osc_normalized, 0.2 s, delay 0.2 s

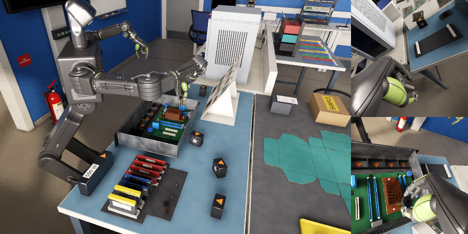R 501 -163 160, -2 -16 -99, -35 93 -14, 16, tips 16 30 124, 23 63 126, 6 60 125, -10 43 56, -22 42 51. L 349 401 193, 0 0 -100, -96 26 0, 15, tips 15 -26 124, 15 -68 125, 6 -43 74, -10 -40 66, -21 -39 59. Base. Camera 225 -1188 745, 19 81 -56, 98 -21 3

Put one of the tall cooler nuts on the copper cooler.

[0.020, -0.008, -0.073, 0.071, 0.002, 0.143, 0.98, 0.000, 0.000, 0.000, 0.000, 0.000, 0.000, 0.000, 0.000, 0.000, 0.000, 0.000, 0.000, 0.000, 0.000, 0.000, 0.000, 0.000, 0.000, 0.000, 0.000, 0.000, 0.70, 0.000, 0.000, 0.000, 0.000, 0.000, 0.000, 0.000, 0.000, 0.000, 0.000, 0.000, 0.000, 0.000, 0.000, 0.000, 0.000, 0.000, 0.000]
